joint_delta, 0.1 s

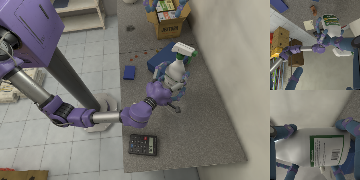R joints 25 23 82 -104 68 -40, 770 -230 219, 63 77 -8, -58 40 -71, 132, tips 0 -72 179, 82 -4 179, -3 80 179, -69 -1 179. L joints 89 -12 31 157 157 -20, 711 -51 442, -18 -61 -78, 94 13 -32, 108, tips 0 64 179, 146 0 157, 0 -63 179, -146 0 157. Camera 643 -638 803, -9 49 -86, 100 3 -9

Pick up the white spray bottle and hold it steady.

R533484458491619423485t500509499i463505496m503465496r523502496 L498500504498504498501t500501500i500500500m500500499r500500500
